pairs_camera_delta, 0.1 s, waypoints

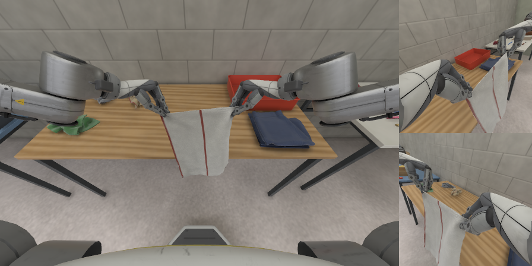R 116 -71 445, -45 63 63, -43 -77 47, 0, tips 18 48 134, 26 57 136, 4 52 136, -11 51 131. L -119 -71 444, 44 63 63, -43 77 -47, 0, tips 17 -44 135, 25 -53 135, 4 -50 135, -12 -51 131. Base. Head 0 49. Camera 623, 0 -66 -75

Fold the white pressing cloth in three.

R: position x=+1 y=+26 z=+27 rotation rx=+0.0 ry=-0.2 rz=+0.0 grip=+1 thumb thumb_x=+4 thumb_y=+33 thumb_z=-17 index index_x=-7 index_y=-23 index_z=-10 middle middle_x=+1 middle_y=-12 middle_z=-6 ring ring_x=+0 ring_y=+0 ring_z=+0 | L: position x=+0 y=+26 z=+27 rotation rx=+1.0 ry=-2.1 rz=-1.4 grip=+1 thumb thumb_x=+4 thumb_y=-36 thumb_z=-18 index index_x=-6 index_y=+20 index_z=-9 middle middle_x=+1 middle_y=+9 middle_z=-6 ring ring_x=+0 ring_y=+0 ring_z=+0 | base forward=+0 left=+0 turn_left=+0.0 | head pan=-0.9 tilt=-0.3
